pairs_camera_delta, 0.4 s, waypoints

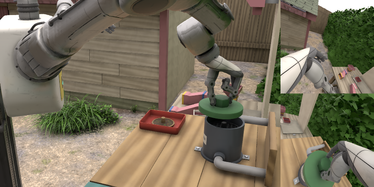R 246 18 940, 0 94 34, 98 -6 18, 26, tips 14 20 134, 21 76 136, 7 48 68, -11 47 60. L -167 -331 1610, 76 64 -11, -34 25 -91, 104, tips 9 10 133, 25 -112 135, 7 -113 135, -11 -113 131. Base. Camera 535, -1 -94 -35

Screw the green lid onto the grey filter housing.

R: position x=+14 y=+20 z=+14 rotation rx=+0.4 ry=-5.3 rz=-2.5 grip=-15 thumb thumb_x=+8 thumb_y=+37 thumb_z=-12 index index_x=+1 index_y=-36 index_z=-14 middle middle_x=+0 middle_y=+0 middle_z=+0 ring ring_x=+0 ring_y=+0 ring_z=+0 | L: position x=+0 y=+0 z=+0 rotation rx=+0.0 ry=+0.1 rz=+0.0 | base forward=+0 left=+0 turn_left=+0.0
